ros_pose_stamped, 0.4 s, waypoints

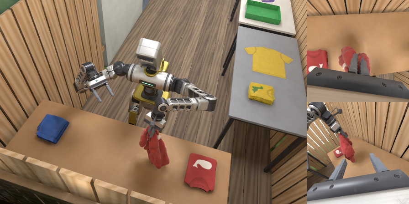R 374 -170 1255, 50 76 -42, 84 -55 0, 69. L 477 142 1180, 36 -11 -93, -29 -96 0, 5. Base. Camera 1151 289 2322, -61 -14 -78, -31 95 7
right_pose: {position: {x: 0.3744, y: -0.1697, z: 1.2551}, orientation: {x: -0.741, y: -0.401, z: -0.474, w: 0.255}}
right_gripper: {position: 0.0694}
left_pose: {position: {x: 0.4773, y: 0.1417, z: 1.1801}, orientation: {x: 0.971, y: -0.143, z: 0.191, w: 0.028}}
left_gripper: {position: 0.0052}
base: {forward: 0.0000, left: 0.0000, turn_left: 0.000}

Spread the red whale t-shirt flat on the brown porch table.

right_pose: {position: {x: 0.3745, y: -0.1698, z: 1.2549}, orientation: {x: -0.741, y: -0.401, z: -0.474, w: 0.255}}
left_pose: {position: {x: 0.4456, y: 0.1285, z: 1.2541}, orientation: {x: 0.949, y: -0.161, z: 0.265, w: 0.050}}
left_gripper: {position: 0.0000}
